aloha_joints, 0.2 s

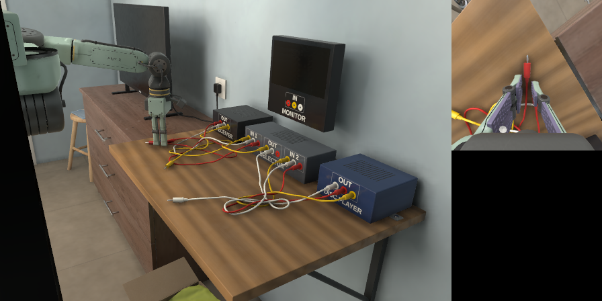R joints -88 102 97 107 -99 -80 -157, 624 278 23, 0 1 -100, 66 75 0, 18. Torso joints 617. Base. Camera 148 -783 458, 53 76 -38, 83 -56 2
[-1.527, 1.777, 1.695, 1.863, -1.731, -1.400, -2.732, 0.15, 0.617, 0.000, 0.000, 0.000]

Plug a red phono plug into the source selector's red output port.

[-1.522, 1.771, 1.696, 1.857, -1.732, -1.398, -2.727, 0.15, 0.617, 0.000, 0.000, 0.000]
